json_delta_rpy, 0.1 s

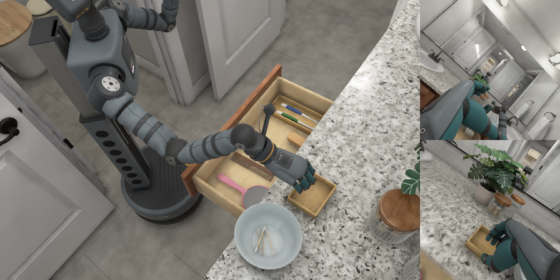R 564 -477 278, 22 3 -97, 79 -59 17, 28, tips 15 26 124, 22 70 126, 4 68 125, -12 64 121, -28 67 110. L 351 80 525, -22 -97 4, -94 20 -28, 96, tips 15 12 123, 21 -106 124, 4 -106 125, -13 -107 122, -28 -104 102. Camera 396 -881 1158, -5 54 -84, 98 -11 -14

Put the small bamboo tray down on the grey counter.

{"right": {"position": {"x": -8.4, "y": 4.6, "z": 12.4}, "rotation": {"roll": -2.2, "pitch": -2.8, "yaw": -0.3}, "grip": 0.59, "thumb": {"thumb_x": 0.2, "thumb_y": -5.0, "thumb_z": 0.0}, "index": {"index_x": 0.0, "index_y": 6.4, "index_z": 0.1}, "middle": {"middle_x": 0.0, "middle_y": 5.8, "middle_z": 0.0}, "ring": {"ring_x": 0.0, "ring_y": 6.1, "ring_z": -0.6}, "little": {"little_x": -2.2, "little_y": 8.0, "little_z": 0.1}}}
